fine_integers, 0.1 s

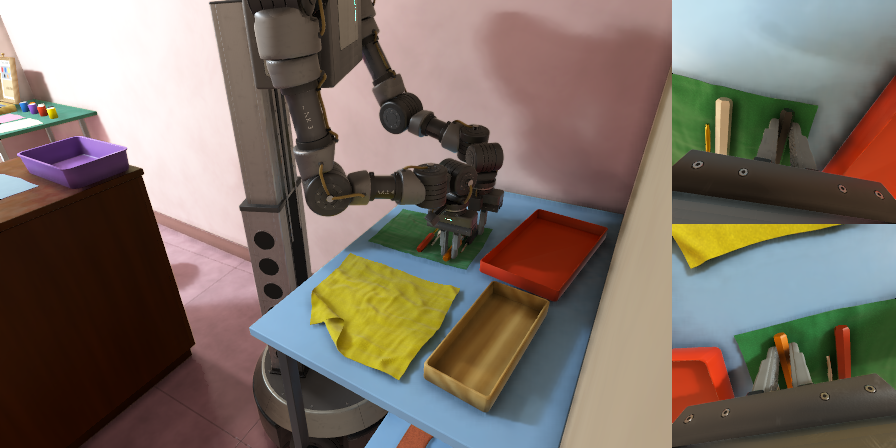R 388 -103 18, 0 0 -100, -93 37 0, 16. L 462 24 17, 0 0 -100, 93 -37 0, 16. Base. Camera 339 -1032 623, -22 84 -49, 97 22 -7
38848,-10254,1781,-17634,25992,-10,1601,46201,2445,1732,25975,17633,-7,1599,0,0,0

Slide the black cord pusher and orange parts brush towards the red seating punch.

38364,-10044,2468,-17637,25981,-5,30,45717,2657,2418,25963,17628,-8,0,-9,0,-3
